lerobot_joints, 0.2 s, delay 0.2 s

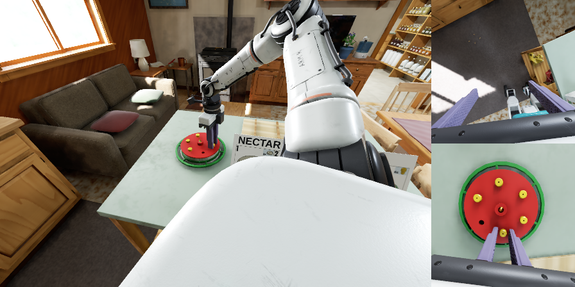R joints -33 121 -9 87 -53 52 -10, 385 -564 56, -1 0 -100, 1 -100 0, 27. L joints 145 24 -124 74 -42 99 -141, 464 177 409, 0 0 -100, 0 -100 0, 128. Torso joints 397. Base. Head -62 40. Camera 110 -75 526, 36 -68 -64, -88 -47 0
{"right_j1.pos": -32.6, "right_j2.pos": 120.9, "right_j3.pos": -9.4, "right_j4.pos": 87.0, "right_j5.pos": -53.4, "right_j6.pos": 51.6, "right_j7.pos": -10.1, "right_grip.pos": 21, "left_j1.pos": 144.9, "left_j2.pos": 23.5, "left_j3.pos": -124.0, "left_j4.pos": 73.5, "left_j5.pos": -41.9, "left_j6.pos": 99.4, "left_j7.pos": -141.3, "left_grip.pos": 100, "t1.pos": 397.2, "forward.pos": 0.0, "left.pos": 0.0, "turn_left.pos": 0.0, "pan.pos": -62.0, "tilt.pos": 40.0}

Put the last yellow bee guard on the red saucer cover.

{"right_j1.pos": -25.9, "right_j2.pos": 121.7, "right_j3.pos": -13.0, "right_j4.pos": 88.6, "right_j5.pos": -53.1, "right_j6.pos": 54.4, "right_j7.pos": -10.5, "right_grip.pos": 21, "left_j1.pos": 145.0, "left_j2.pos": 23.5, "left_j3.pos": -124.0, "left_j4.pos": 73.6, "left_j5.pos": -41.9, "left_j6.pos": 99.4, "left_j7.pos": -141.3, "left_grip.pos": 100, "t1.pos": 397.2, "forward.pos": -0.1, "left.pos": 0.0, "turn_left.pos": 0.0, "pan.pos": -61.9, "tilt.pos": 39.9}
